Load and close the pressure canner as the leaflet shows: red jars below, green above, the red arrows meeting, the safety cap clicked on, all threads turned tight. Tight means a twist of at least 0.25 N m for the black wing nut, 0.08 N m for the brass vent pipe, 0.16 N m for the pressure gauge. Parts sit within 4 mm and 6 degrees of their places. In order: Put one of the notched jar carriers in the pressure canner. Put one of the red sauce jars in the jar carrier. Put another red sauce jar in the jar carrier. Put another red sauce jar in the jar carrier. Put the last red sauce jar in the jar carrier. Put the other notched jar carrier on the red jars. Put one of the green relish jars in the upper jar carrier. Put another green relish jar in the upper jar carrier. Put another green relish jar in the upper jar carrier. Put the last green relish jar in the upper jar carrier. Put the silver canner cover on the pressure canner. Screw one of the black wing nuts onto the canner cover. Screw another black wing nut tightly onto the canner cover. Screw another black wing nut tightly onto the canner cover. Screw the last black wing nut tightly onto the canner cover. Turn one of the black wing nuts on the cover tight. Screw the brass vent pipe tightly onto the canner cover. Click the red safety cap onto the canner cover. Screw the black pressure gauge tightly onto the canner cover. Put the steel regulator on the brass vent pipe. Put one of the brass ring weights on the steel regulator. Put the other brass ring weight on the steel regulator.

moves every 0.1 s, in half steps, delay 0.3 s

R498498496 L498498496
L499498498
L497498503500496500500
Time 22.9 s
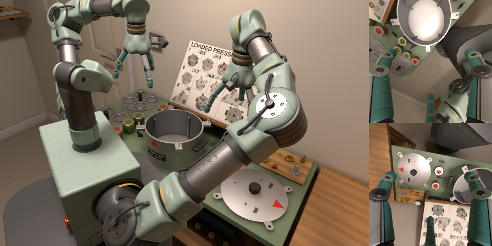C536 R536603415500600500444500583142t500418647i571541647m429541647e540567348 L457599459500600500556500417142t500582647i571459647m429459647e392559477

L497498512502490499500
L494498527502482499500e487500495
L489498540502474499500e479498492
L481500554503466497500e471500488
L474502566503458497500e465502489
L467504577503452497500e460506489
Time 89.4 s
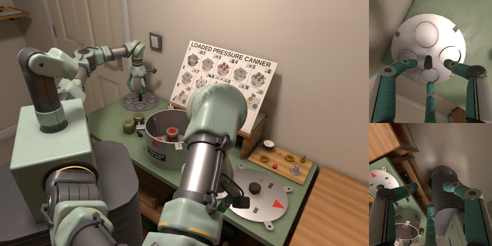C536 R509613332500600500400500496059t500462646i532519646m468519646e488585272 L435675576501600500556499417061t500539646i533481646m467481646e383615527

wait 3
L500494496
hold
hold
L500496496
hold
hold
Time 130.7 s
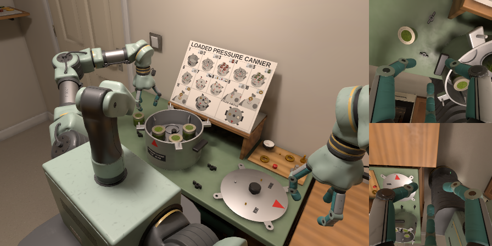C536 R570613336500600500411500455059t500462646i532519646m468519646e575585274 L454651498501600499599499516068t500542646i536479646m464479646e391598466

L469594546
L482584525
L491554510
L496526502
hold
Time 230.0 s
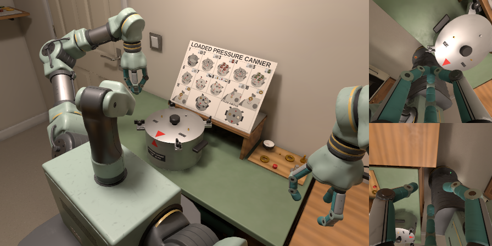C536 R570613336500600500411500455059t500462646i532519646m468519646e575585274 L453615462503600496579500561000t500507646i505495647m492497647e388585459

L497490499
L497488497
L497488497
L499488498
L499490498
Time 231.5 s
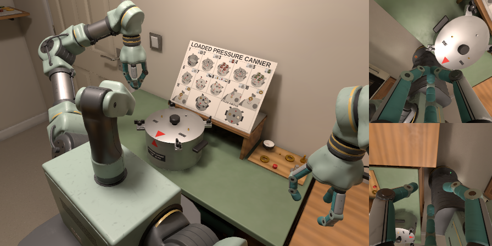C536 R570613336500600500411500455059t500462646i532519646m468519646e575585274 L453610462503600496579500561000t500507646i505495647m492497647e388582458

L497488499
L497488499
L499488498
L499490498
L497490499
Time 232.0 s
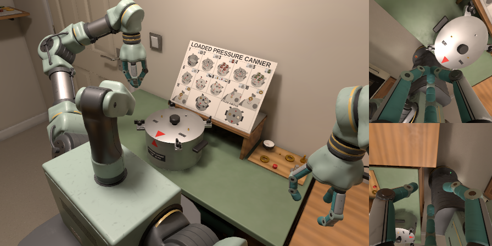C536 R570613336500600500411500455059t500462646i532519646m468519646e575585274 L453608462503600496579500561000t500507646i505495647m492497647e389581457

L497490499
L497490499
L497490499
L497490499
L497490499
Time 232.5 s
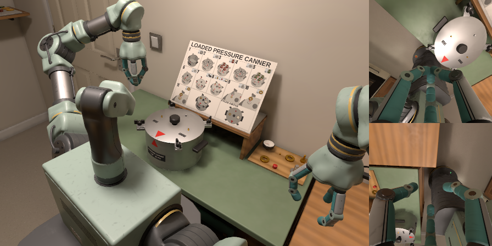C536 R570613336500600500411500455059t500462646i532519646m468519646e575585274 L453607462502600496579500561000t500507646i505495647m492497647e389579457

L498490496
L498490496
L499490498
L497490499
L497488499
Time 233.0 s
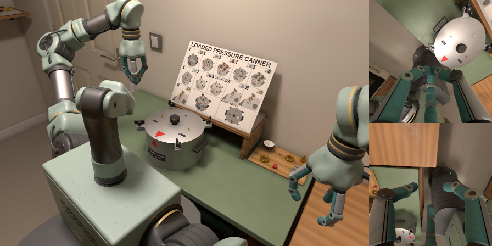C536 R570613336500600500411500455059t500462646i532519646m468519646e575585274 L453605462503600496579500561000t500507646i505495647m492497647e389578456

L497488499
L497488499
L497490499
L497490499
L499490498
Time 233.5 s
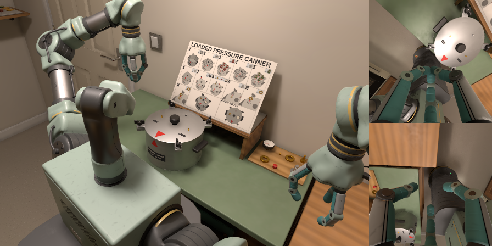C536 R570613336500600500411500455059t500462646i532519646m468519646e575585274 L453603462502600496579500561000t500507646i505495647m492497647e390577455

L499490498
L499490498
L497490497
L497490497
L497490499
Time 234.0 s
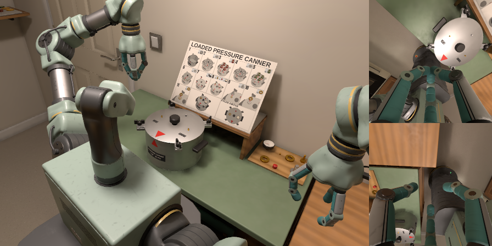C536 R570613336500600500411500455059t500462646i532519646m468519646e575585274 L453601462502600496579500561000t500507646i505495647m492497647e390575454

L497490499
L497490499
L499490498
L499490498
L499488498
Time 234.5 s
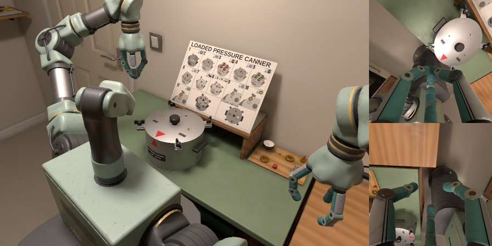C536 R570613336500600500411500455059t500462646i532519646m468519646e575585274 L453600462503600496579500561000t500507646i505495647m492497647e390574454

L497488499
L497488499
hold
hold
hold
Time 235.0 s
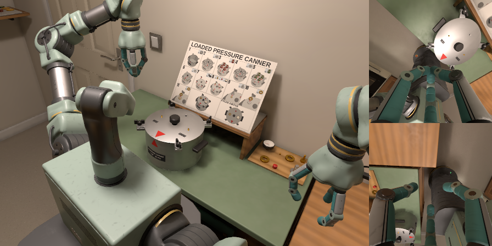C536 R570613336500600500411500455059t500462646i532519646m468519646e575585274 L453598463503600496579500561000t500507646i505495647m492497647e391573453

L498520496
L498546496
L498584494
L499608494
L499624494
L499630494
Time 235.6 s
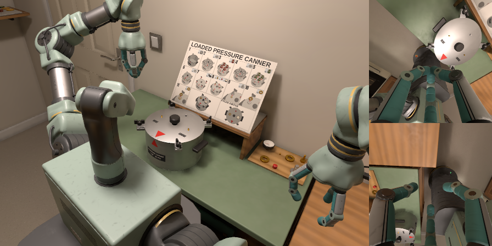C536 R570613336500600500411500455059t500462646i532519646m468519646e575585274 L453600462502600496579500561000t500507646i505495647m492497647e390574454

L501630491
L501626491
L501608491
L499586494
L500552496
